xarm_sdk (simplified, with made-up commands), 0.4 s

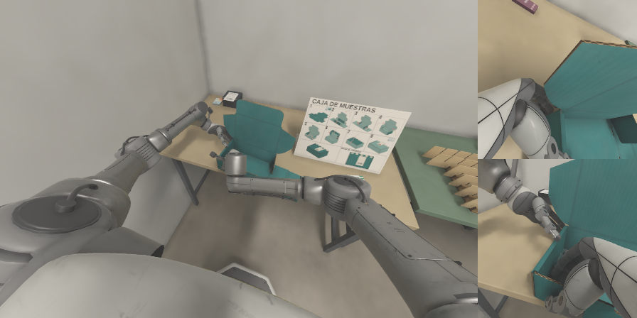R 572 257 821, 2 46 -89, 100 -7 -2, 33, tips 14 25 134, 24 74 135, 6 74 136, -11 70 131. L 696 271 846, -42 -79 -45, -84 14 53, 82, tips 10 -1 133, 25 -99 135, 7 -98 135, -11 -100 131. Base. Camera 128 28 1438, 61 22 -76, 33 -94 0
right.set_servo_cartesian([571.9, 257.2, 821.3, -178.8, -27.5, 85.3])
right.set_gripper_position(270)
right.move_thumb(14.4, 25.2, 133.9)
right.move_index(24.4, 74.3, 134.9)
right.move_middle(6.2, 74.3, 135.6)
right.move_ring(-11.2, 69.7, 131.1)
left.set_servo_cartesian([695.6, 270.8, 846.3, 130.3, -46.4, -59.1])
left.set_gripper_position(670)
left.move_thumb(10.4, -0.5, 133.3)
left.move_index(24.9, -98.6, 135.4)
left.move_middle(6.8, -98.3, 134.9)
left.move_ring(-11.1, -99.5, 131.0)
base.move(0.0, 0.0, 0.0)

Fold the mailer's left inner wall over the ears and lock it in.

right.set_servo_cartesian([569.8, 253.9, 820.9, -179.4, -26.8, 80.8])
right.set_gripper_position(292)
right.move_thumb(14.4, 24.2, 133.9)
right.move_index(24.4, 76.2, 134.9)
right.move_middle(6.2, 76.3, 134.6)
right.move_ring(-11.2, 77.7, 131.1)
left.set_servo_cartesian([696.1, 271.5, 849.4, 132.9, -47.3, -60.6])
left.set_gripper_position(587)
left.move_thumb(12.5, -10.9, 134.3)
left.move_index(24.8, -98.2, 135.7)
left.move_middle(6.9, -98.4, 134.9)
left.move_ring(-11.1, -98.5, 131.1)
base.move(0.0, -0.1, 0.0)
